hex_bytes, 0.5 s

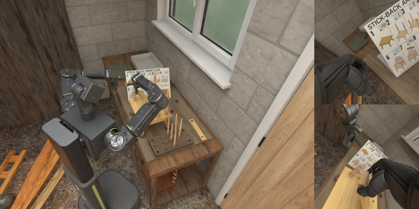R -142 902 1127, 0 100 0, -14 0 99, 23, tips 14 14 105, 13 62 105, 5 37 52, -9 36 47, -18 35 42. L -340 1026 1336, 20 98 -7, 13 -10 -99, 52, tips 13 -7 104, 17 -72 105, 3 -72 105, -10 -72 102, -23 -74 92. Base. Camera 1243, 1 68 73, 100 -2 0

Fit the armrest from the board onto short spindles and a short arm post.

9E9809A7B800800800E6180080080080D7F27F680080080080080080080080080080080080080080080059F800800800800800800800800800800800800800800800800800800
